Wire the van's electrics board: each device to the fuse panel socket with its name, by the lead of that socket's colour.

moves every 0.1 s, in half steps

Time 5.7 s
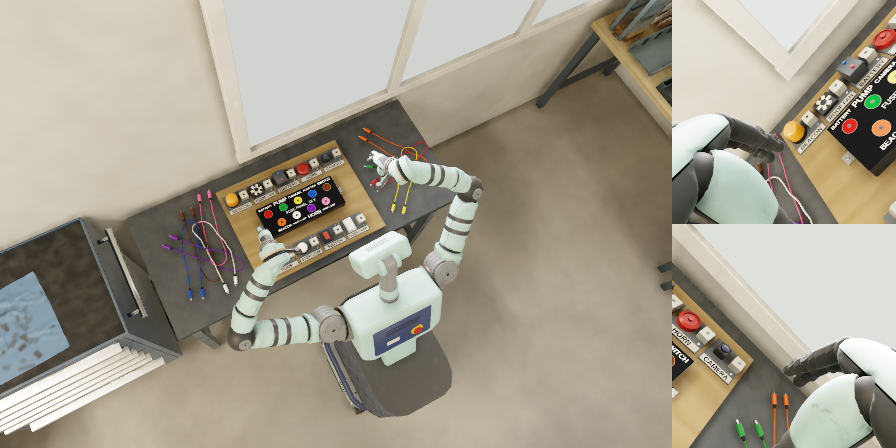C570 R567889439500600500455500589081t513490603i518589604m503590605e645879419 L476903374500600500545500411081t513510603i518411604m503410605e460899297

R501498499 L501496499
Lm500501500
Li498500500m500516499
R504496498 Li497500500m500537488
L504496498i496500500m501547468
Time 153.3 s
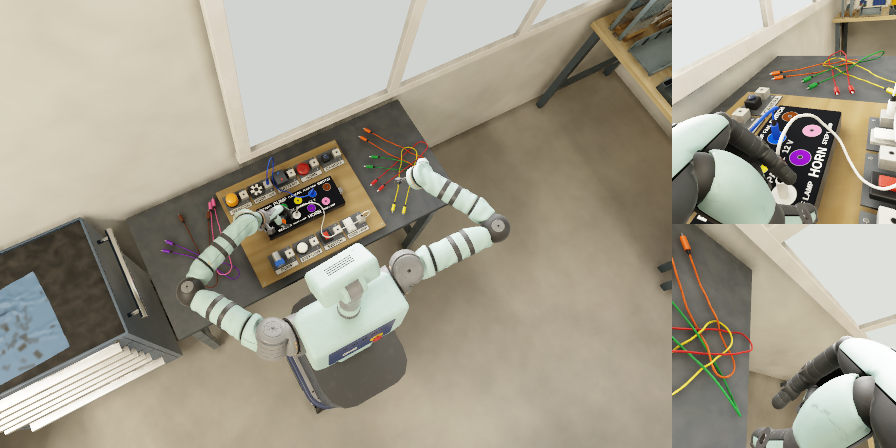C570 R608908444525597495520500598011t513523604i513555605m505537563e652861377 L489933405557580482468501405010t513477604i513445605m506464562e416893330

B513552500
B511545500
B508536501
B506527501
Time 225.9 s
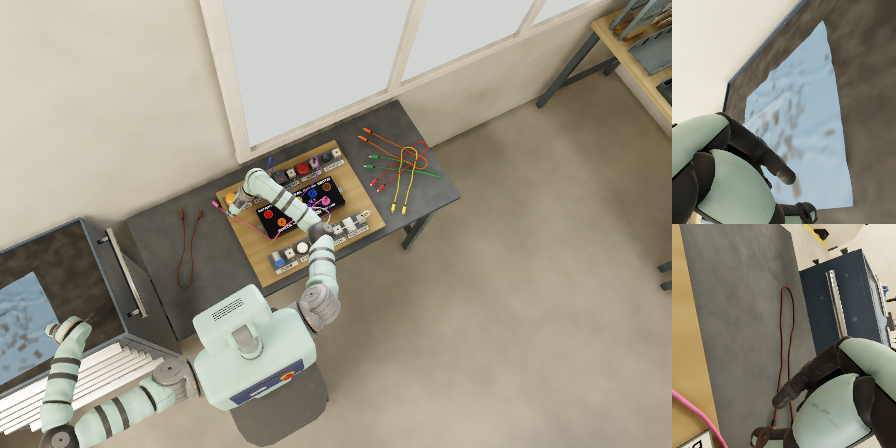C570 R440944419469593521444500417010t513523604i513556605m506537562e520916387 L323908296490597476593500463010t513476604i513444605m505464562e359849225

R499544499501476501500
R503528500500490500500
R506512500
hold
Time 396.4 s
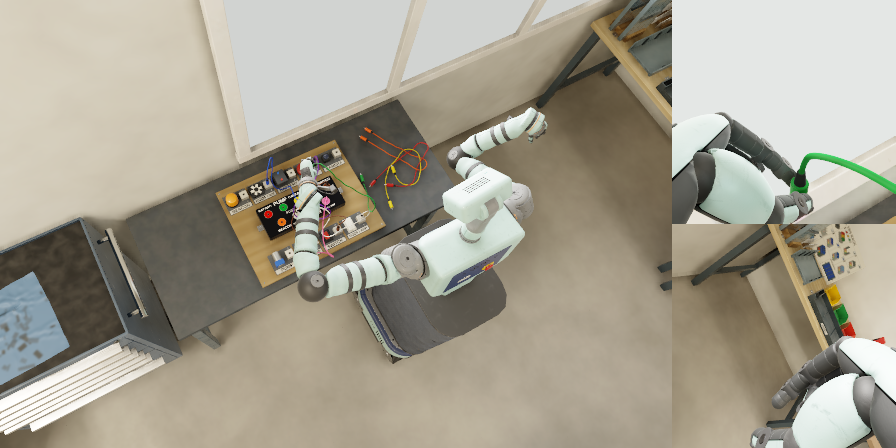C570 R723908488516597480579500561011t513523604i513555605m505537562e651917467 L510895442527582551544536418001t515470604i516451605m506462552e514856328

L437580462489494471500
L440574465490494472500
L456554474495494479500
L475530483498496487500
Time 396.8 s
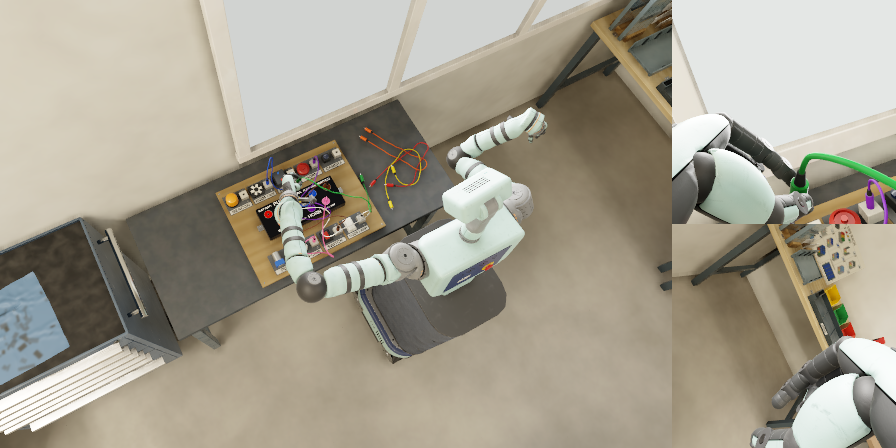C570 R722908488516597480579500561011t513523604i513555605m505537562e651917467 L499910436540578548554522419001t514470604i516451605m506462552e513859328

L485520489497498492500
L487518491497498492500t502485495i500515494
L487518491498498493500t501492498i499508497
L487518491498498493500i500507497e492520503
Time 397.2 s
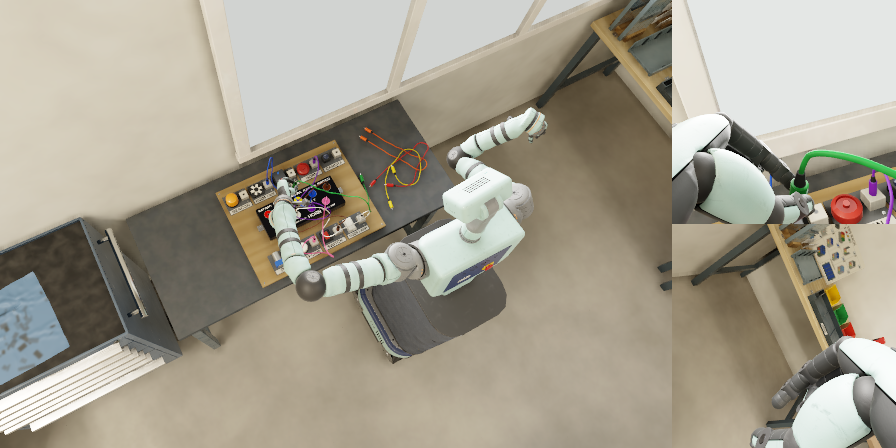C570 R723908488516597480579500561011t513523604i513555605m505537562e651917467 L495915434544577547556518419002t515471604i513451605m506462552e512860329

L487518491498498493500e493526499
L487522488497496492500t501491497e493534496
L479530484498494487500e493544493
L471546479499494483500e490558496
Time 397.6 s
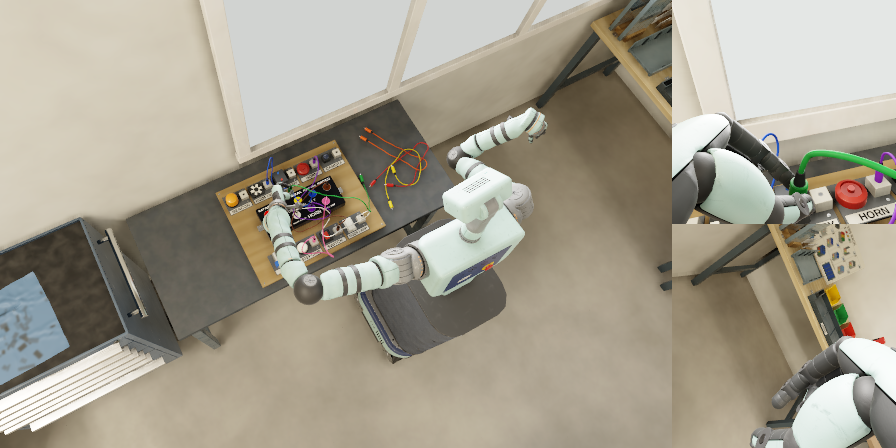C570 R723908488516597480579500561011t513523604i513555605m505537562e651917468 L491921431549574547560511421002t515471604i513450605m506462552e511867328

L465554476499492480500e490562499
L468558476498492482500e492564500
L476558481496494486500e496570499
L487548488500496492500t500490496i501510497e496554504
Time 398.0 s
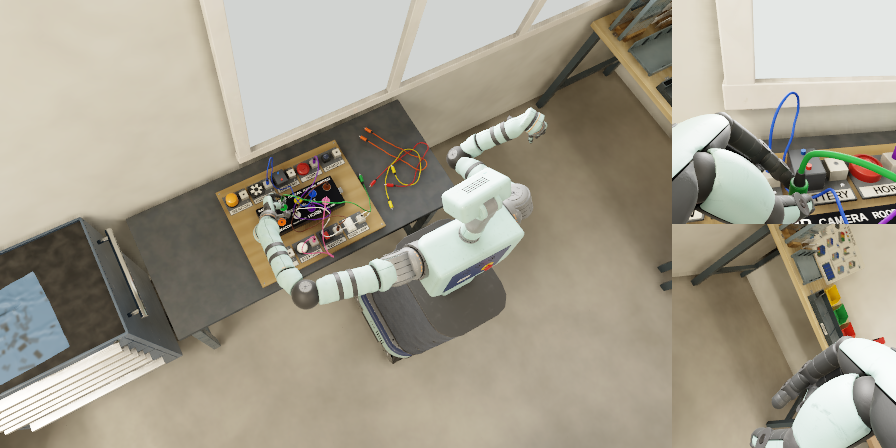C570 R722908488516597480579500561011t513523604i513555605m505537562e651917468 L484935427556568548564501423002t515471604i513450605m506462552e509881328

L496532496501498496500t500492497i501508498e499536504
L501514499t500491497i501509497e500522503
Lt500492497i501508497e499510504
hold
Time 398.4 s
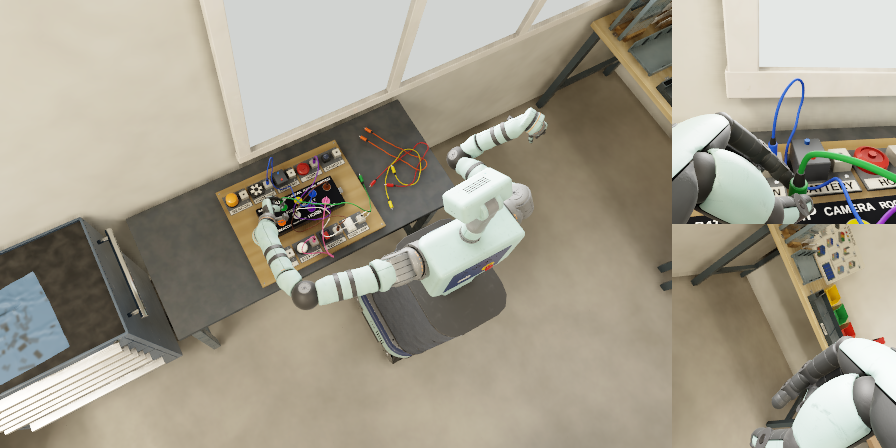C570 R723908488516597480579500561011t513523604i513555605m505537562e651916467 L483938427556567549565501424002t514471604i513450605m506462552e509886328

hold
hold
hold
L504494498
L506494500
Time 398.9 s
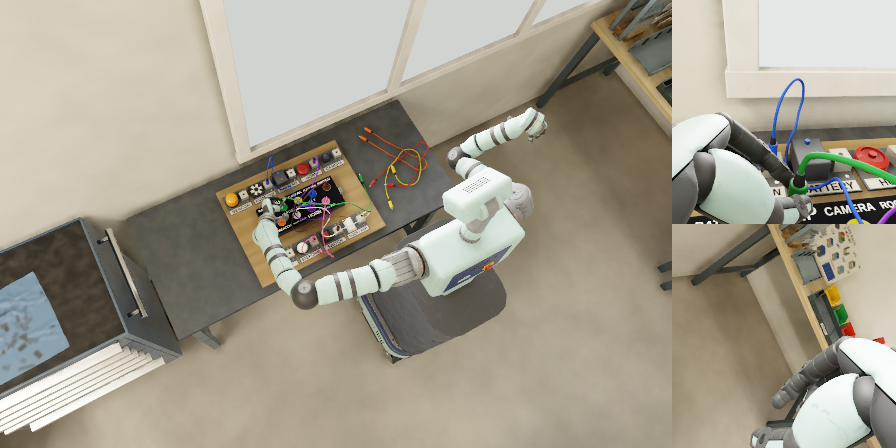C570 R722908488516597480579500561011t513523604i513555605m505537562e651917467 L483938427556567549565501424002t514471604i513450605m506462552e509886328

L506494500
hold
hold
L503498500
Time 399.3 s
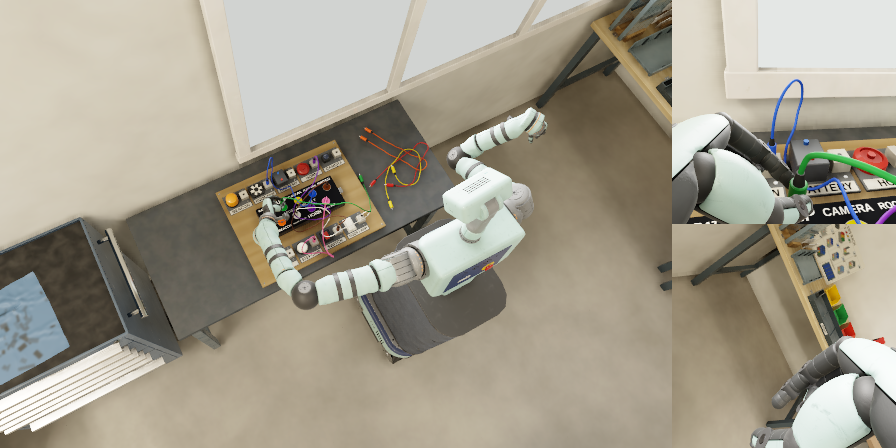C570 R723908488516597480579500561011t513523604i513555605m505537562e651917467 L484938427556567549565501424002t514471604i513450605m506462552e509886328

L504508498500500497500e501522499
L506520500501500496500e503538500
L504530501503500497500e504546501
L506532500503500497500e506548503
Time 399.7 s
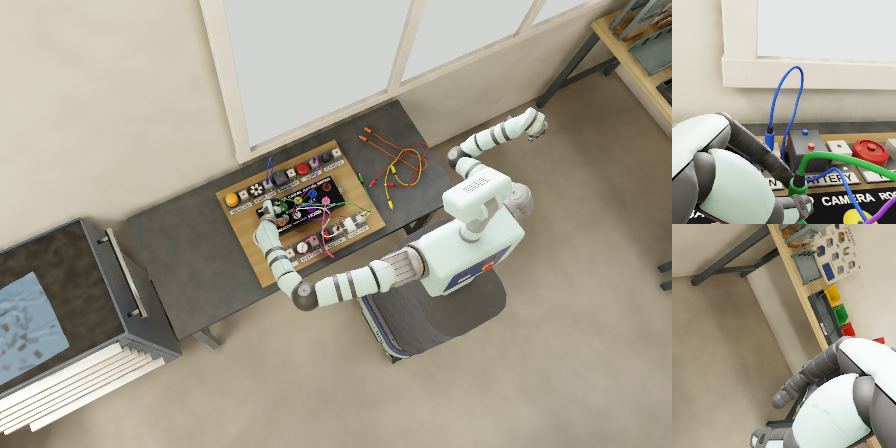C570 R723908488516597480579500561011t513523604i513555605m505537562e651916468 L484944427558565549564500424002t514471604i513450605m506462552e510892328

L506526500e506540503
L503516500e504528504
L503510500
L504506498
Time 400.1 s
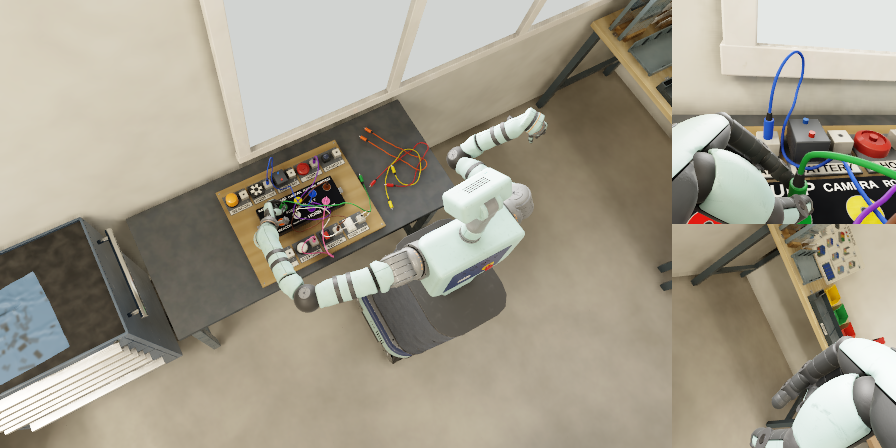C570 R723908488516597480579500561011t513523604i513555605m505537562e651917467 L485948427559564549564500424002t514471604i513450605m506462552e511899328

L503506497e503520503
L501506499
hold
L504500498t500491497i502509497
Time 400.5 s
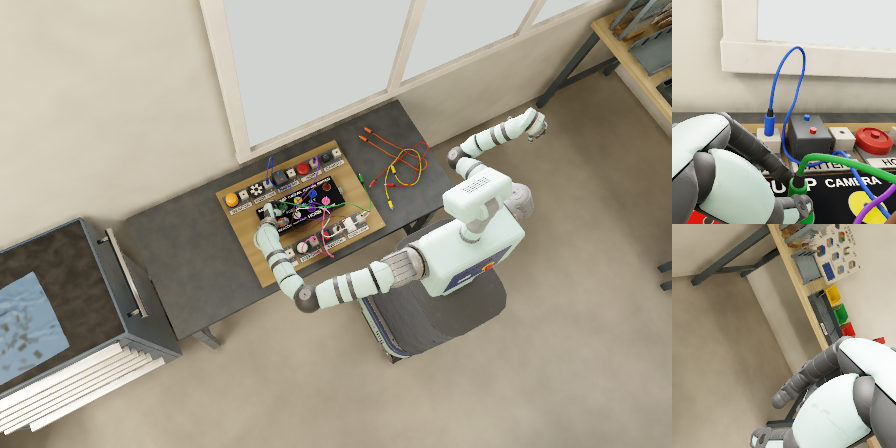C570 R723908488516597480579500561011t513523604i513555605m505537562e651917467 L484949427558564550565500424002t514471604i513450604m506462552e511901328

Lt500488496i502511496
Lt500486495i502513495
Lt500483494i502516494
L503502500t501481492i503518492
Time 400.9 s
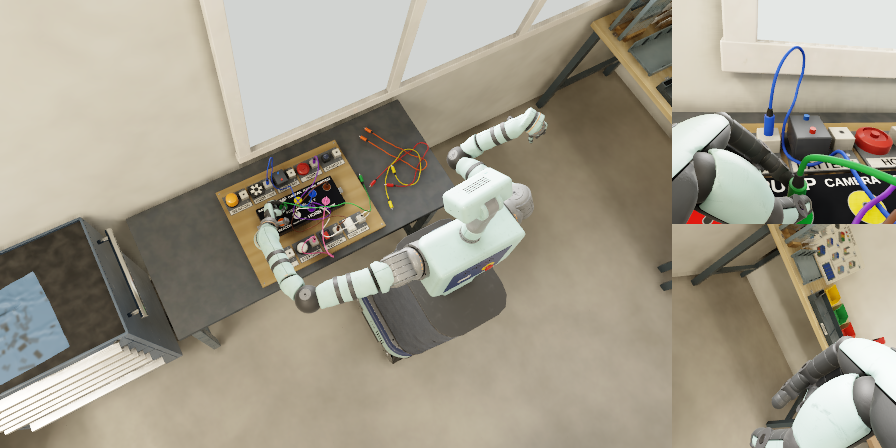C570 R723908488516597480579500561011t513523604i513555605m505537562e651917467 L485949427558564550565500424001t513470604i513450604m506462552e511901328

L503506500t502480492i504519492
L503508500e506522503
L504512498500500500500
L503516497
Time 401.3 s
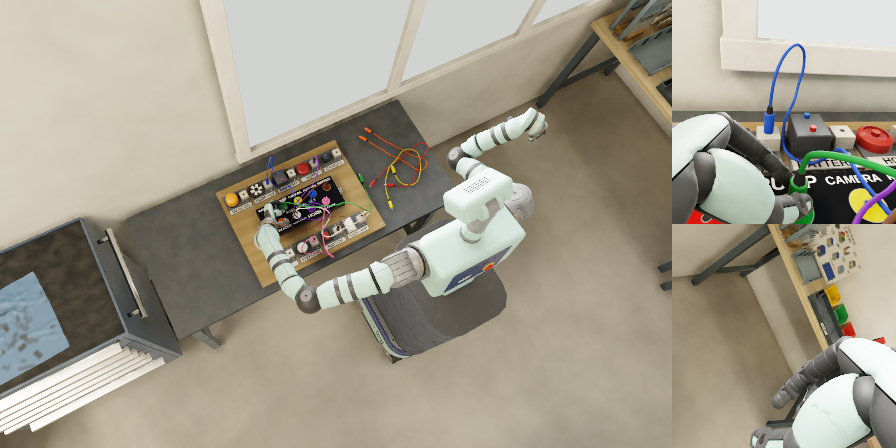C570 R723908488516597480579500561011t513523604i513555605m505537562e651917467 L485950427558564550565501424001t515470604i513451604m506462552e512904328

L503518497e506522503
L504518498e506524503
L506520497t498481492e506520503
L504518496t499481492
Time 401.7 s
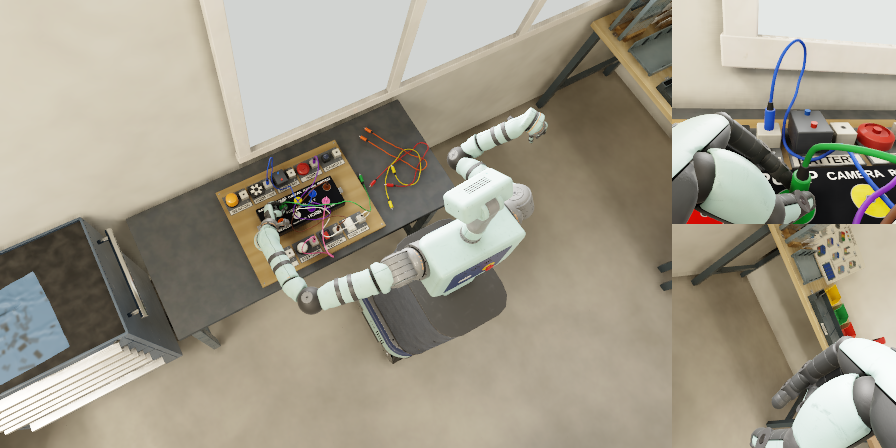C570 R723908488516597480579500561011t513523604i513555605m505537562e651917467 L485952427558564550565501424001t517470604i513450604m506462552e513908328

hold
hold
L504514498
hold
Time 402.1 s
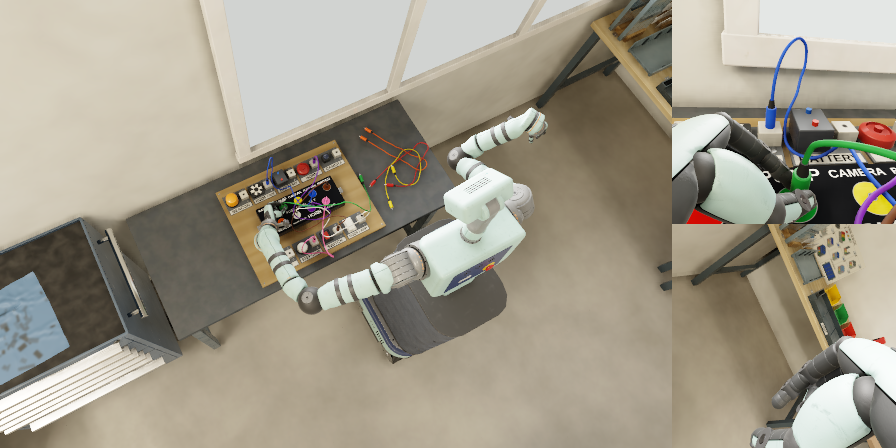C570 R723908488516597480579500561011t513523604i513555605m505537562e651917467 L484953427558564550565501424001t517469603i513450604m506462552e513908328

hold
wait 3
L506508497
L507510498
L507510498
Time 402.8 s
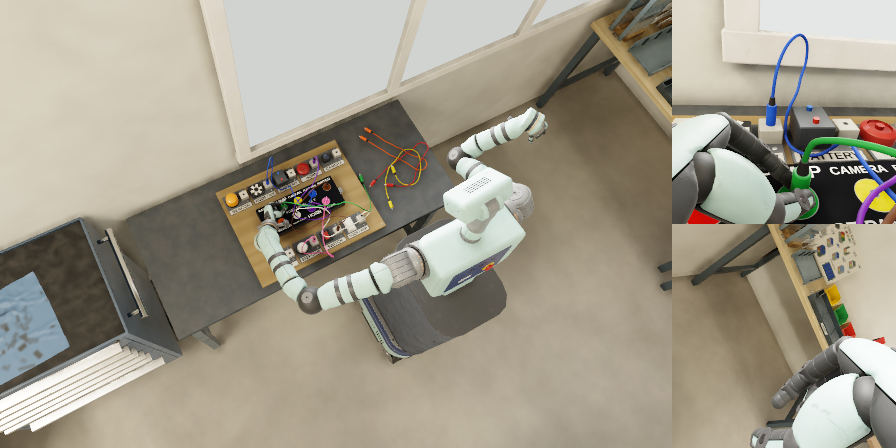C570 R723908488516597480579500561011t513523604i513555605m505537562e651917467 L484953427558564550565501424000t517469603i513450605m506462552e514909328

hold
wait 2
L507504498
L506500497
L507496498
